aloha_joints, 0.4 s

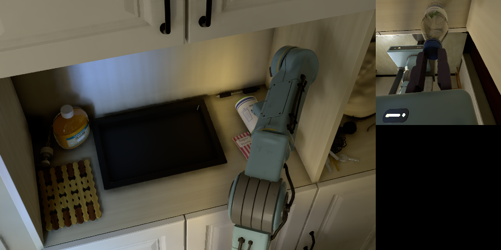R joints 15 18 -20 75 -28 107 103, 482 -227 229, 1 1 -100, 16 -99 -1, 19. Torso joints 537. Base. Camera -236 205 1265, 59 -16 -79, -26 -97 1
[0.260, 0.305, -0.340, 1.309, -0.482, 1.874, 1.791, 0.26, 0.537, 0.000, 0.000, 0.000]

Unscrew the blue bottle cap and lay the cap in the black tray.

[0.242, 0.312, -0.396, 1.297, -0.477, 1.890, 1.998, 0.61, 0.538, 0.000, 0.000, 0.000]
